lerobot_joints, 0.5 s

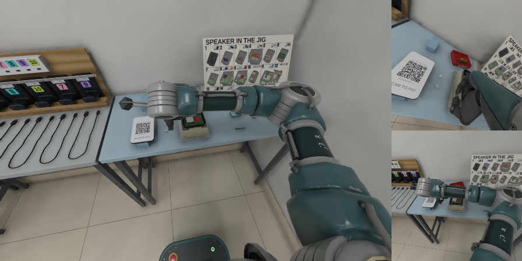R joints 84 28 -83 117 50 -101 95, 508 4 88, 1 0 -100, 98 -22 1, 1, tips 18 34 106, 18 57 108, 6 44 68, -10 41 60, -21 41 54. Torso joints 577. Base. Camera 129 -15 494, 63 -11 -77, -18 -98 0
{"j1.pos": 84.4, "j2.pos": 27.6, "j3.pos": -82.9, "j4.pos": 116.5, "j5.pos": 49.7, "j6.pos": -101.4, "j7.pos": 95.1, "grip.pos": 1, "thumb_x.pos": 17.7, "thumb_y.pos": 34.3, "thumb_z.pos": 106.1, "index_x.pos": 18.5, "index_y.pos": 56.8, "index_z.pos": 107.8, "middle_x.pos": 5.9, "middle_y.pos": 44.0, "middle_z.pos": 67.6, "ring_x.pos": -10.2, "ring_y.pos": 40.9, "ring_z.pos": 59.8, "little_x.pos": -21.4, "little_y.pos": 40.9, "little_z.pos": 54.3, "t1.pos": 576.7, "forward.pos": 0.0, "left.pos": 0.0, "turn_left.pos": 0.0}

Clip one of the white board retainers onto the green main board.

{"j1.pos": 83.3, "j2.pos": 46.5, "j3.pos": -81.1, "j4.pos": 122.9, "j5.pos": 50.6, "j6.pos": -93.7, "j7.pos": 85.4, "grip.pos": 0, "thumb_x.pos": 17.9, "thumb_y.pos": 37.0, "thumb_z.pos": 104.9, "index_x.pos": 18.8, "index_y.pos": 54.0, "index_z.pos": 106.4, "middle_x.pos": 5.8, "middle_y.pos": 44.1, "middle_z.pos": 67.8, "ring_x.pos": -10.4, "ring_y.pos": 41.0, "ring_z.pos": 59.6, "little_x.pos": -20.9, "little_y.pos": 40.8, "little_z.pos": 54.5, "t1.pos": 579.8, "forward.pos": 0.0, "left.pos": 0.0, "turn_left.pos": 0.0}
